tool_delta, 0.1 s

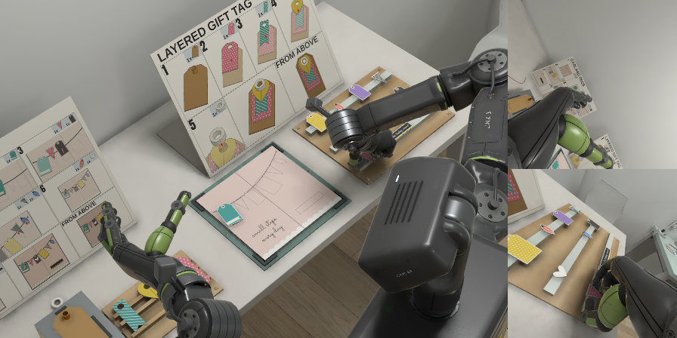R 170 1379 1208, -5 100 6, 73 -1 68, 14, tips 17 26 107, 17 68 108, 6 43 75, -10 40 67, -22 39 59. L -201 933 741, 4 -5 100, 96 -27 -5, 96, tips 15 12 123, 21 -106 124, 4 -106 125, -13 -107 122, -28 -104 102. Base. Camera 1389, -4 76 65, 100 5 0

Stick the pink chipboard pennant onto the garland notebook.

R499500506500500500501t500500500i500500500m500500500r500500500l500500500 L500500500500500500500
